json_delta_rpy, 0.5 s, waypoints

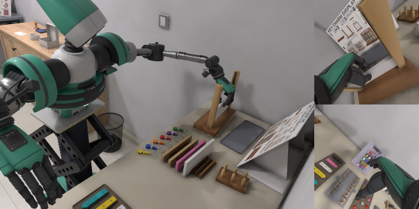R 415 -435 316, 0 0 -100, 100 0 0, 96, tips 15 -12 123, 21 106 124, 4 106 125, -13 107 122, -28 104 102. L 561 483 127, 1 3 -100, -100 10 -1, 7, tips 15 -33 124, 23 -55 125, 6 -55 125, -10 -43 56, -22 -42 51. Base. Camera 793 -609 738, -42 74 -52, 85 53 6

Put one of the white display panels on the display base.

{"right": {"position": {"x": -0.1, "y": -0.5, "z": -0.1}}, "left": {"position": {"x": 0.1, "y": 0.2, "z": -23.4}, "rotation": {"roll": 0.0, "pitch": -0.1, "yaw": 0.0}, "grip": 0.00, "thumb": {"thumb_x": 2.0, "thumb_y": -16.1, "thumb_z": -5.2}, "index": {"index_x": -1.0, "index_y": 8.0, "index_z": -3.0}, "middle": {"middle_x": -0.3, "middle_y": 8.0, "middle_z": -4.0}, "ring": {"ring_x": -0.5, "ring_y": 0.6, "ring_z": -0.3}, "little": {"little_x": 0.4, "little_y": 0.0, "little_z": 0.0}}, "base": {"forward": 0.1, "left": -0.1, "turn_left": 0.0}}
